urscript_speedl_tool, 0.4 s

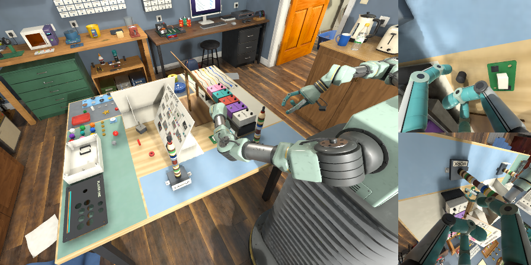R 420 599 754, -66 75 0, -75 -66 0, 50, tips 0 28 103, 31 17 147, -31 17 147. L 115 839 822, 20 96 17, -74 26 -62, 51, tips 0 -28 103, 31 -18 147, -31 -18 146. Base. Camera 857, -4 70 71, 100 5 0

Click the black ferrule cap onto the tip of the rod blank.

speedl(in_tool([0.000, 0.000, 0.000, 0.00, 0.00, 0.00]), a=5) # right
rq_move(166) # right
set_thumb([0.000, 0.000, 0.000]) # right
set_index([0.000, 0.000, 0.000]) # right
set_middle([0.000, 0.000, 0.000]) # right
speedl(in_tool([-0.002, 0.001, 0.002, 0.00, 0.00, 0.00]), a=5) # left
rq_move(168) # left
set_thumb([0.000, 0.000, 0.000]) # left
set_index([-0.005, 0.003, 0.002]) # left
set_middle([0.004, 0.003, 0.001]) # left
set_base([0.000, 0.000, 0.000])
